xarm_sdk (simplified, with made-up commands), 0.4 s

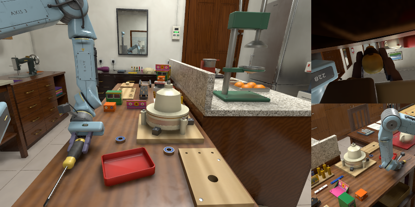R 355 -87 26, -44 -72 -53, 85 -52 0, 31. Base. Camera 323 -576 312, 53 79 -31, 84 -55 2
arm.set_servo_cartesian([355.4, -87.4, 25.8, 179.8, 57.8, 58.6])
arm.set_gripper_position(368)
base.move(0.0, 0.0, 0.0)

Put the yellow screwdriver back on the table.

arm.set_servo_cartesian([356.1, -85.4, 13.2, 179.4, 57.1, 58.3])
arm.set_gripper_position(4)
base.move(-0.1, -0.1, 0.0)
